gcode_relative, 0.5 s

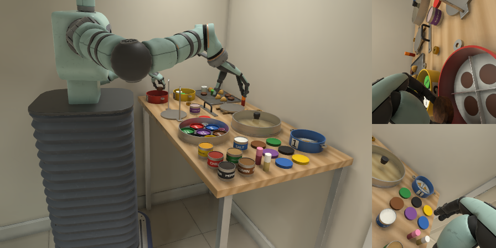R 474 -314 247, 0 0 -100, 100 0 0, 81, tips 13 -10 103, 18 89 104, 3 90 105. L 323 434 68, 22 38 -90, -87 50 0, 21, tips 13 -15 104, 13 -62 105, 6 -37 56. Base. Camera 161 -1158 503, 18 91 -38, 98 -19 3

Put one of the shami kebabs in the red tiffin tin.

T1 G91 G1 X0.4 Y0.2 Z-0.3
T2 G91 G1 X0.4 Y-0.6 Z-17.8 A-0.5 B-0.1 C-0.5 S7.0
